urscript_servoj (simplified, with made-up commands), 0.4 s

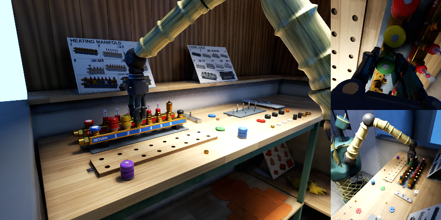R joints 151 11 -22 94 2 -55 -64, 722 -517 995, 0 0 -100, 61 -79 0, 37. Torso joints 494. Base. Camera 555 282 1218, 6 -97 -25, -100 -6 0
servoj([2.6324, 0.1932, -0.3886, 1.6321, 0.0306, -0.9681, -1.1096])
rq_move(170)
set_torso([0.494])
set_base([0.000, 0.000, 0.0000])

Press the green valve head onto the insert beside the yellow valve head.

servoj([2.6135, 0.2009, -0.3826, 1.6388, 0.0308, -0.9427, -1.1085])
rq_move(252)
set_base([0.000, 0.000, 0.0004])
